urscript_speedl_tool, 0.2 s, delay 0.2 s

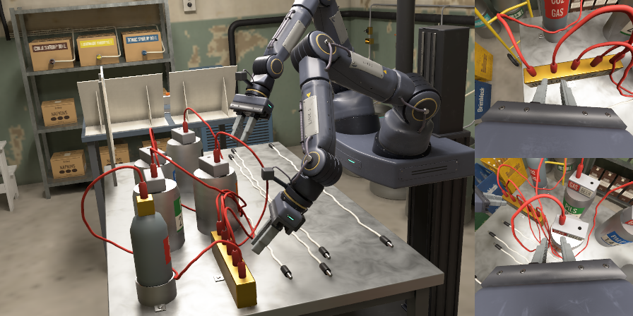R -22 388 1376, -42 76 -49, -79 -4 61, 25. L 8 542 1038, -66 75 -6, -2 6 100, 25. Base. Camera 1447, -2 31 95, 100 7 0

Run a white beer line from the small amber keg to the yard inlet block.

speedl(in_tool([-0.127, 0.084, -0.075, 0.00, -0.45, -0.36]), a=5) # right
rq_move(196) # right
speedl(in_tool([-0.017, 0.002, -0.088, -0.01, -0.38, 0.47]), a=5) # left
rq_move(196) # left
set_base([0.000, 0.000, 0.00])
